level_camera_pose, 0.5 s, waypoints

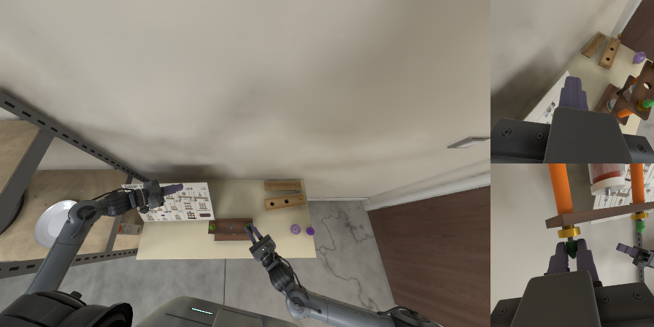R 18 754 34, -53 34 78, -83 0 -56, 16. L -275 667 188, 76 50 42, 48 0 -87, 0. Base. Head 11 66. Camera 1038, 0 91 41, 100 0 0
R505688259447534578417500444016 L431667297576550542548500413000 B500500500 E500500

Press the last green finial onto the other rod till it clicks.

R505691258447534578417500444000 E499500
